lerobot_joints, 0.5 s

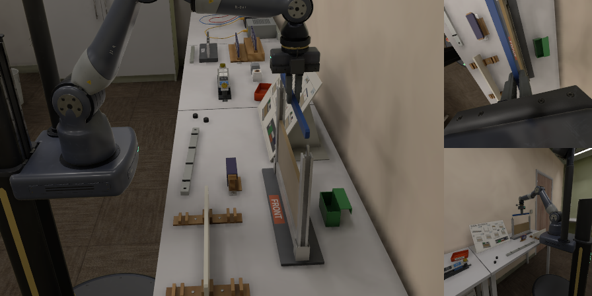R joints 8 42 54 0 84 82, 608 -74 345, 0 -1 -100, 100 0 0, 8. Torso joints 586. Base. Camera 425 -1127 801, 0 87 -49, 100 -2 -4
{"j1.pos": 7.7, "j2.pos": 41.7, "j3.pos": 54.2, "j4.pos": -0.3, "j5.pos": 84.0, "j6.pos": 82.2, "grip.pos": 7, "t1.pos": 586.4, "forward.pos": 0.0, "left.pos": 0.0, "turn_left.pos": 0.0}

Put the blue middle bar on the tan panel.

{"j1.pos": 7.8, "j2.pos": 43.2, "j3.pos": 57.5, "j4.pos": 0.2, "j5.pos": 79.2, "j6.pos": 82.0, "grip.pos": 0, "t1.pos": 586.4, "forward.pos": -0.1, "left.pos": -0.2, "turn_left.pos": 0.0}
